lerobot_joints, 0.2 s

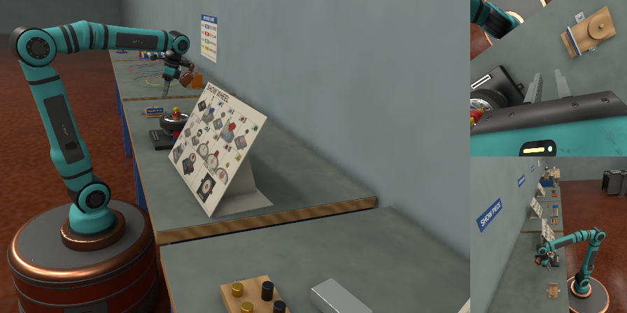R joints -68 -15 111 9 96 38, 173 375 136, -23 -14 -96, -50 86 -1, 26. Base. Camera 1177 -897 535, -41 82 -40, 88 47 4
{"j1.pos": -68.2, "j2.pos": -15.3, "j3.pos": 111.4, "j4.pos": 9.1, "j5.pos": 96.3, "j6.pos": 38.2, "grip.pos": 24, "forward.pos": 0.0, "left.pos": 0.0, "turn_left.pos": 0.0}

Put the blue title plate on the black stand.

{"j1.pos": -75.8, "j2.pos": -10.5, "j3.pos": 110.9, "j4.pos": 11.0, "j5.pos": 96.3, "j6.pos": 33.3, "grip.pos": 24, "forward.pos": -0.1, "left.pos": 0.1, "turn_left.pos": 0.0}
